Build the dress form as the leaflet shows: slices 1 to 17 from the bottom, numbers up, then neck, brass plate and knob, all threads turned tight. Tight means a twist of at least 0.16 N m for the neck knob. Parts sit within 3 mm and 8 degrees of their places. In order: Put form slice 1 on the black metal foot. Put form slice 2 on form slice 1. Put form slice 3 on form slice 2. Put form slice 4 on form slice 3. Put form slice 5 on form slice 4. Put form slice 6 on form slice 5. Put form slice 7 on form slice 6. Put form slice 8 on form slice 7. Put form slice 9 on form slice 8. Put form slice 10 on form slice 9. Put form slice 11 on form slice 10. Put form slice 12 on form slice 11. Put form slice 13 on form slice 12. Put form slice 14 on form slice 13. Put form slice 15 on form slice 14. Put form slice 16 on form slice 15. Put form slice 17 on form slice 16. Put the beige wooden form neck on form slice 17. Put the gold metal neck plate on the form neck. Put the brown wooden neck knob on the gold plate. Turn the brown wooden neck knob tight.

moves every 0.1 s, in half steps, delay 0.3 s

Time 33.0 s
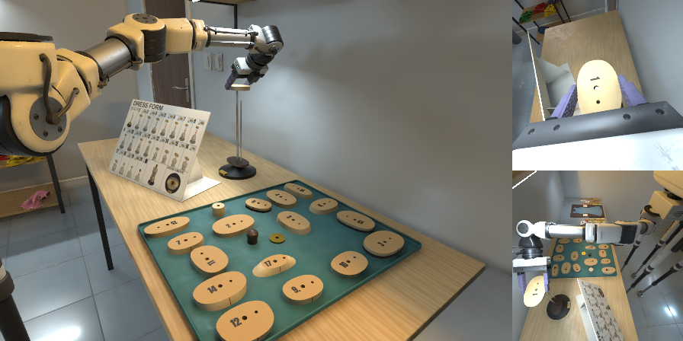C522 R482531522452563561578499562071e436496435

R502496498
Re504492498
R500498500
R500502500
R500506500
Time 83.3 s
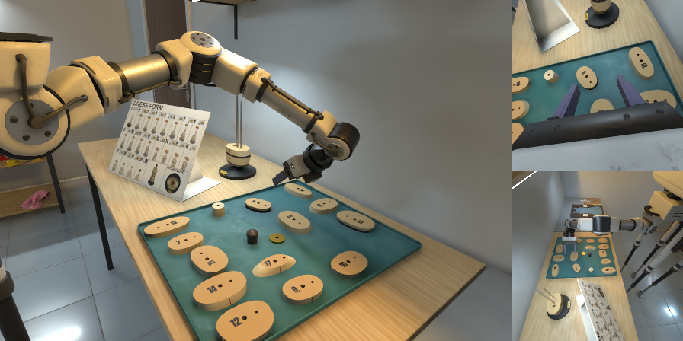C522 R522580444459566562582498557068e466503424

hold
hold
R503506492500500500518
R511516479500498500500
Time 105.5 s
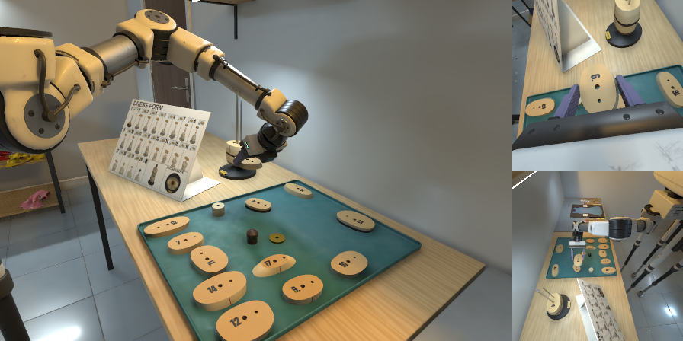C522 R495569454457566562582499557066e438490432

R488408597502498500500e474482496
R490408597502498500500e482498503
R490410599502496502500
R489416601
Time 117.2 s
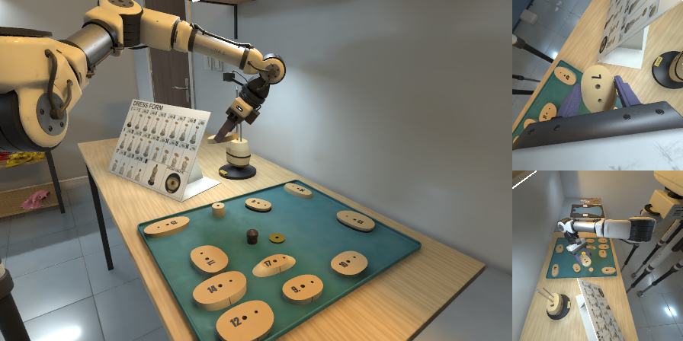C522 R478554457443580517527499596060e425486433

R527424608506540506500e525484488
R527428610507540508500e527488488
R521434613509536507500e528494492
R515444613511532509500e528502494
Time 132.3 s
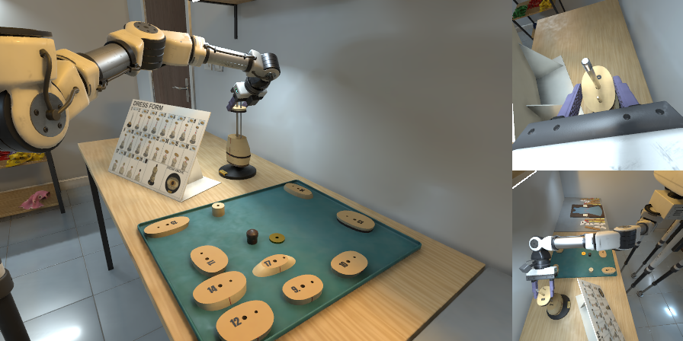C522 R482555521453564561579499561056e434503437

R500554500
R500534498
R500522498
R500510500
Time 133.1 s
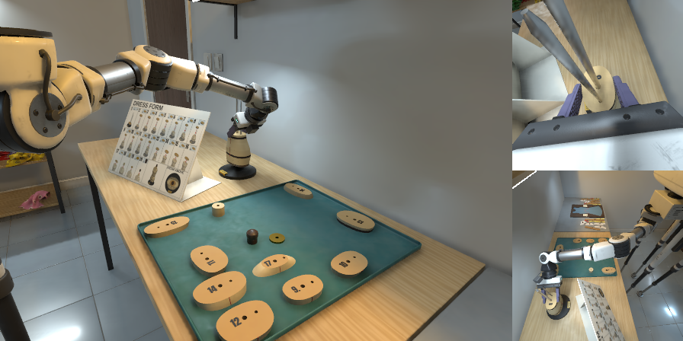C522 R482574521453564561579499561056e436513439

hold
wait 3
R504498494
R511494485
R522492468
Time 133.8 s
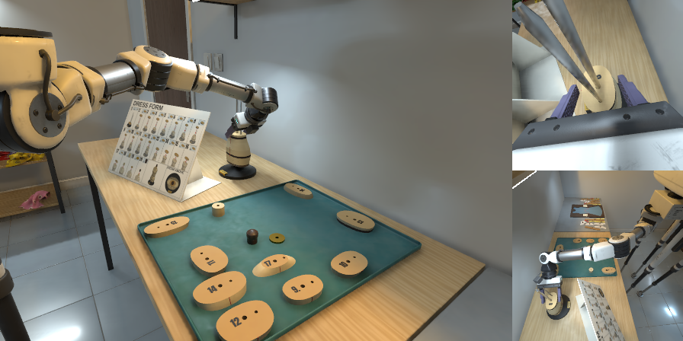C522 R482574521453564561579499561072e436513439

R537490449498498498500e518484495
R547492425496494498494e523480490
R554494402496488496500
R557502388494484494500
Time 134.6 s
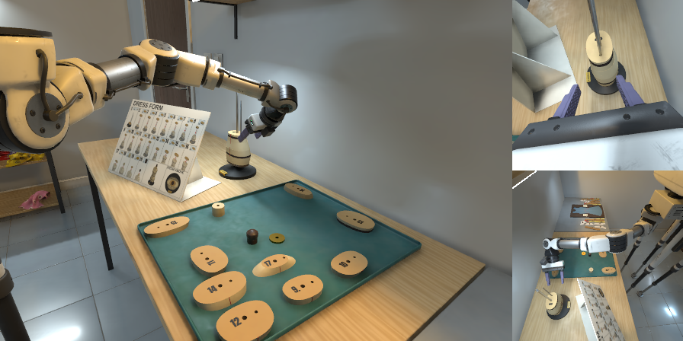C522 R497573495451568554573498569066e443510436

R540524373491466491500e552480474
R538526371493464490500e548486475
R536528371495462492500e548496475
R536528371498462494500e548500473
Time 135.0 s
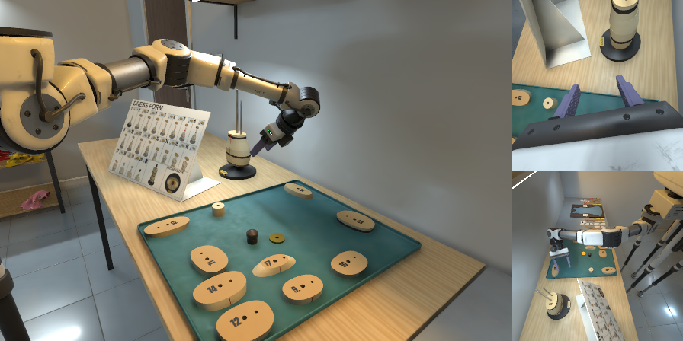C522 R507577468446575538556499583066e454508432

R535530369498460496500e546514475
R536530371498458498500e546524475
R536530373498458500500e550532473
R538530373498458504500
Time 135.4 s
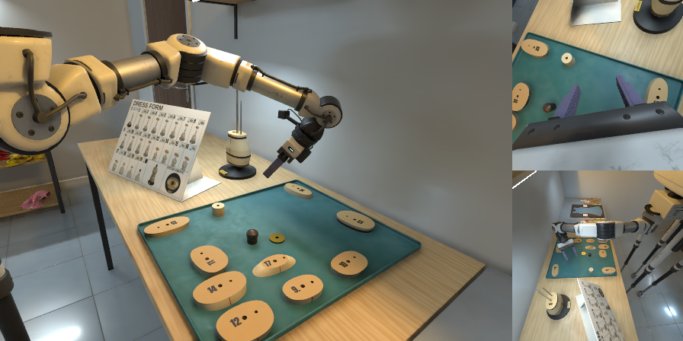C522 R515583440443579521532498595066e464508426

R538530373500456506500
R540532373500456506500e548542463
R540532375499456508500e547544459
R540530379497458508500e543542459
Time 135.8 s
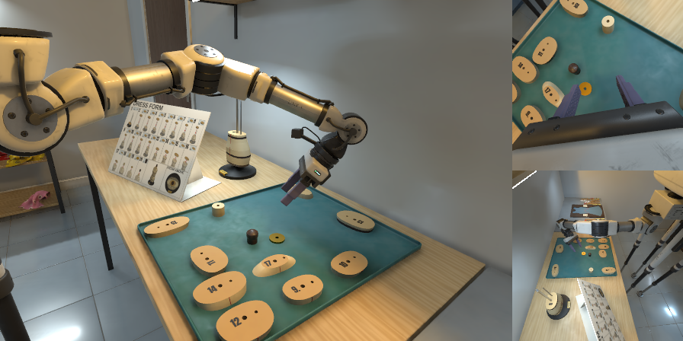C522 R523590412438579501501499600066e475516420

R537528387497462508500e537538459
R532524404496466506500
R527518422496472506500
R520514445498480504500
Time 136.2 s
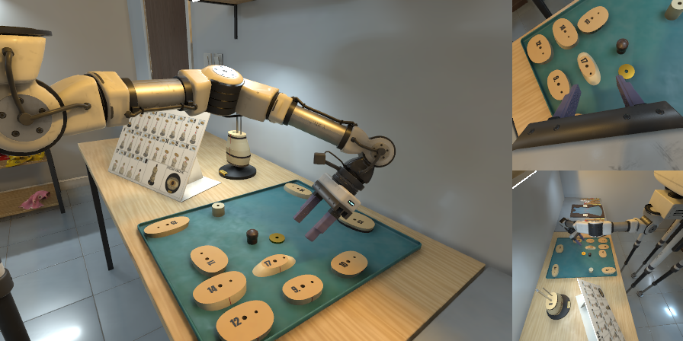C522 R531596385437575480470499595066e485525411

R514510463498486502500
R507504480498492500500
hold
hold
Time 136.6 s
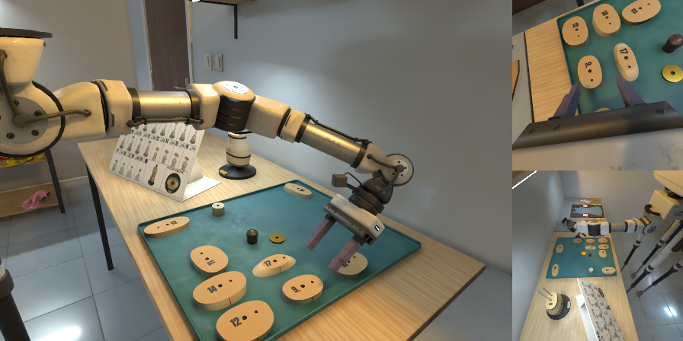C522 R537600370438572467452499588066e488531406

hold
hold
R494504496
R483510491
R469520484e483498519
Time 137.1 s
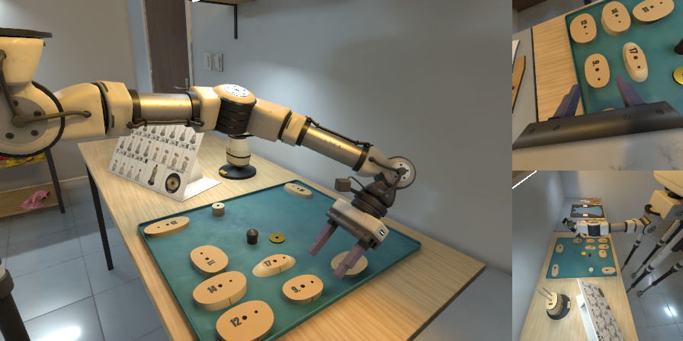C522 R537600368439572465450500587066e488531406

R459526479500498502500e483500521
R458532477
R465534480
R477530487
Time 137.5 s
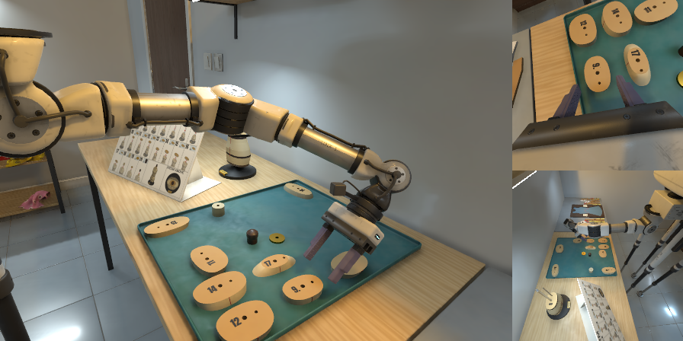C522 R532604366439572466450500587066e485531409

R487522493
R494512496
hold
hold
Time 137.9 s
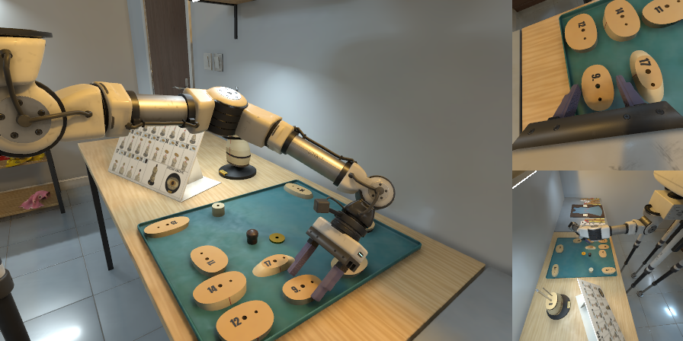C522 R526610362439571465450499586066e483534412

R500502500500500500486
hold
hold
hold
hold
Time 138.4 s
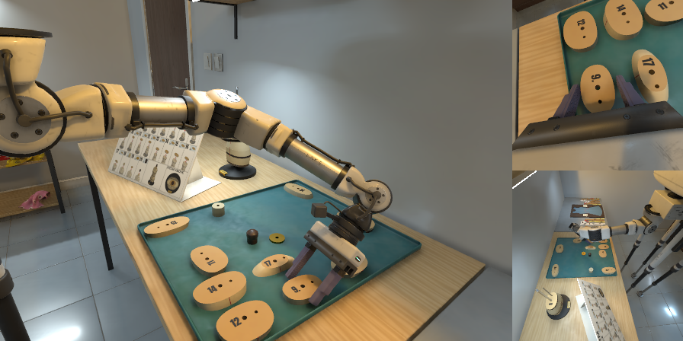C522 R526611362439571465450500586066e483535412

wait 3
R500488500
R498472504502502498500
R493450520502506496500e489458517
R485436539502514496500
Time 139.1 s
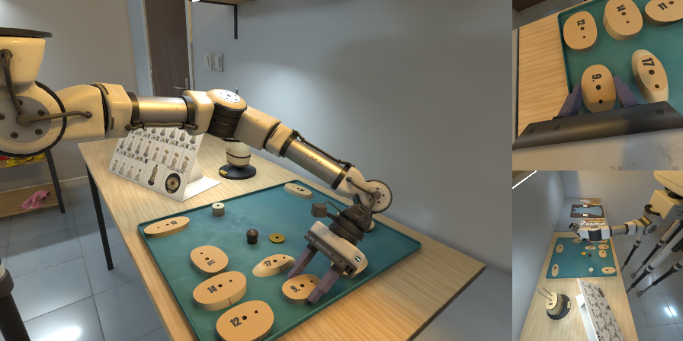C522 R525611362439571465450500586056e483534412

R476426564504522494500
R468422586503530490500
R463422605505536488500e445428542
R459426611505538486500e440424538
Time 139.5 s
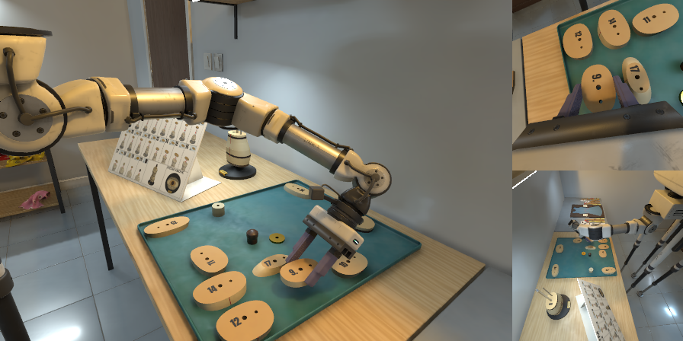C522 R523600368439574470456500590056e478524417

R459430613503538486500e430428537
R461430615501540486500e428436533
R464430617501540488500e428442527
R466430617501540490500e427444521
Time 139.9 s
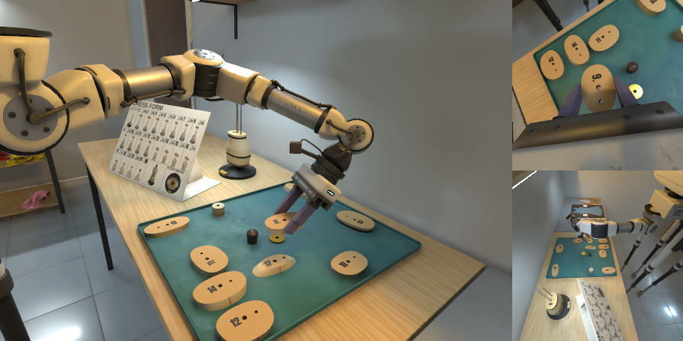C522 R515583390442581489481500598056e465508426

R467430614499540490500e427450517
R469428614499538492500e427454513
R469426614500538494500e432458506
R471426614500538494500e438464504
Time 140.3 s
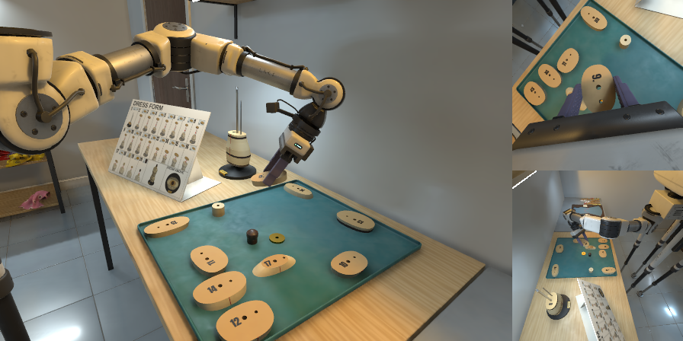C522 R507568416449586506511500599056e448496431

R474430616500536498500e446466500
R474432618500536500500e458470497
R476438622502534504500e468476496
R476442626504530506500e480482495
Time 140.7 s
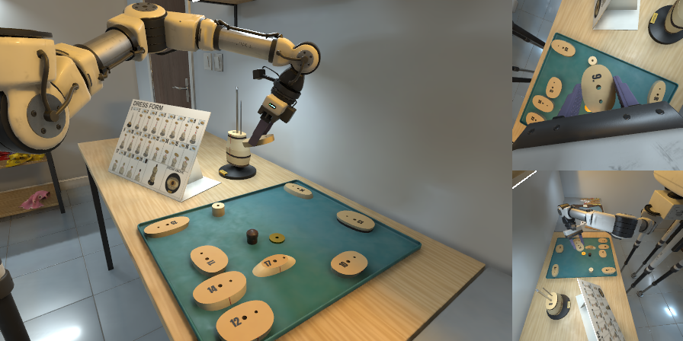C522 R500552441457588519538499593056e435488432

R476446628509528509500e492486495
R477448630511526511500e500490494
R479454632513524513500e512496495
R479460634515522515500e520502497
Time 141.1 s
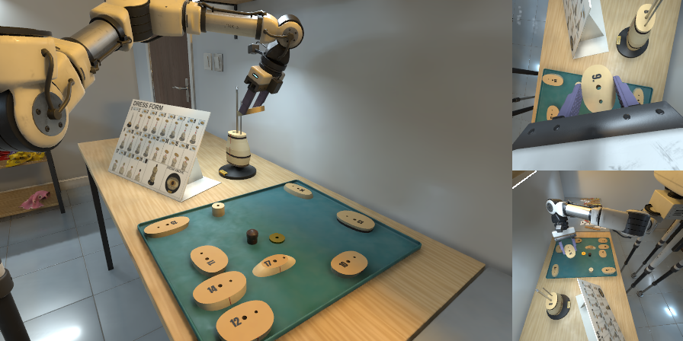C522 R495538467459586530559499581056e430484431

R479464634517522515500e522508501
R477470630517520513500e522514505
R475482612513516511500e518518505
R474494592511512507500e513520507
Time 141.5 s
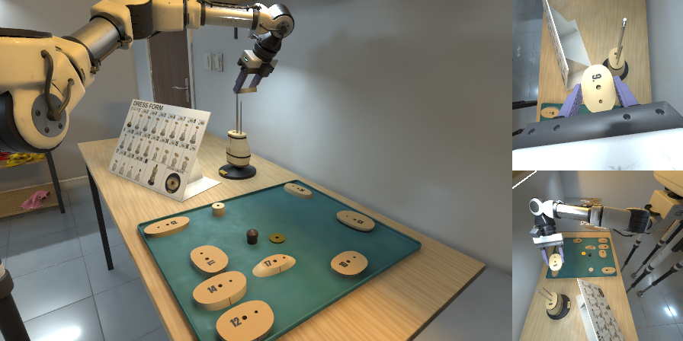C522 R489528496457578545571499570056e433485431

R480504561e506516506
R486512535504504502500
R495510514
hold
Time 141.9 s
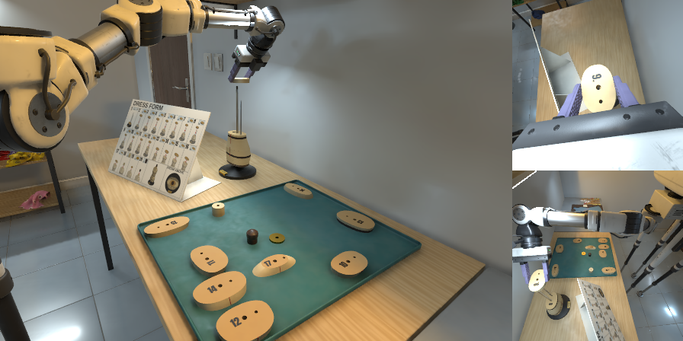C522 R483524518457571555578499562056e436488432

hold
hold
hold
hold
hold
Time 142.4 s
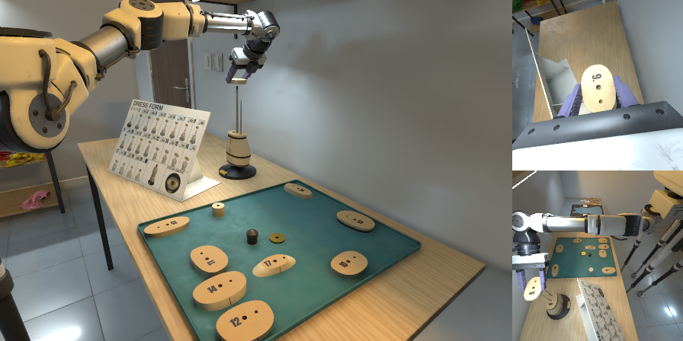C522 R482525521457570557579499561056e436489432

hold
R500508500
R500514500
R500518500
R502520500
R500518500
R500516500
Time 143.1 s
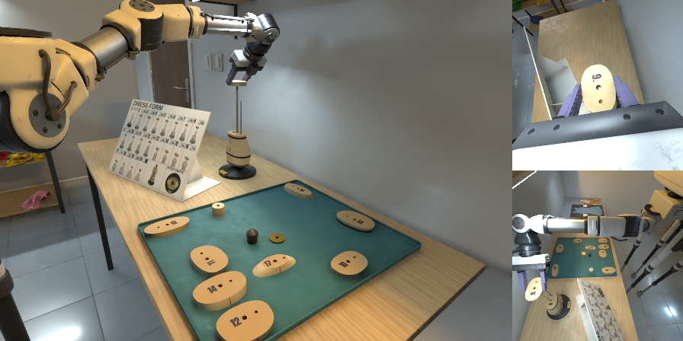C522 R482528521457570557579499561056e435490433

R500512500
R500510500
hold
hold
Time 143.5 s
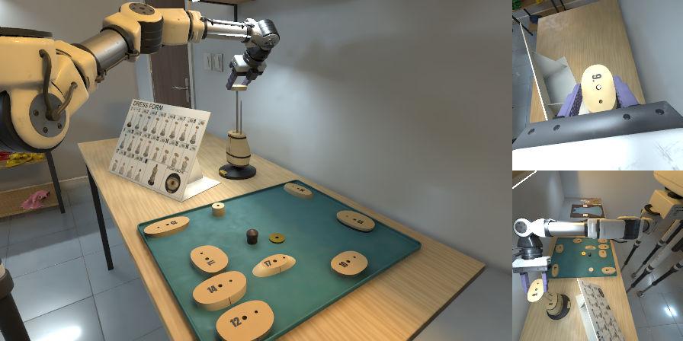C522 R482531521457570557579499562056e435492433

hold
hold
hold
R500498500
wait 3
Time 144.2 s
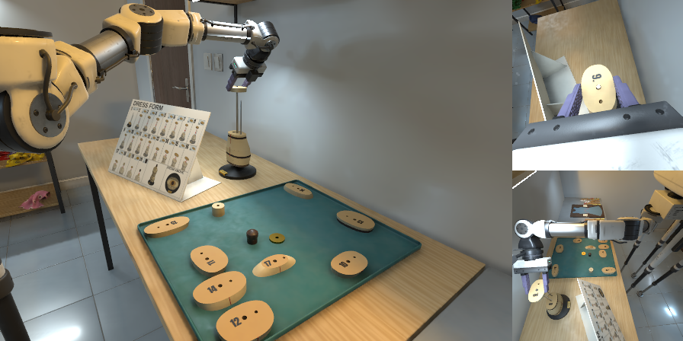C522 R482532521457570557579499561056e435492434

R500512500
R500526500
R500542500
R500552500
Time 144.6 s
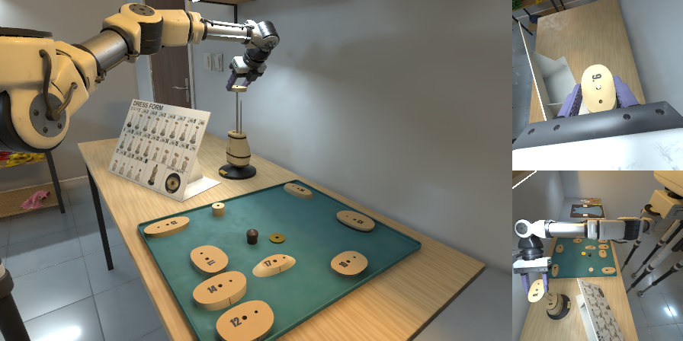C522 R482533521457570557579499561056e435492434

R500564500e499522508
R500574500e501524508
R500590500
R500602500
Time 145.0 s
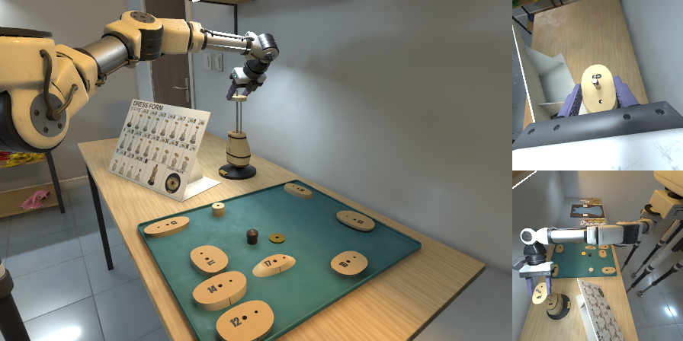C522 R482544521457570557579499562056e434496435

R500592500
R500570500
R500546500
R500528498
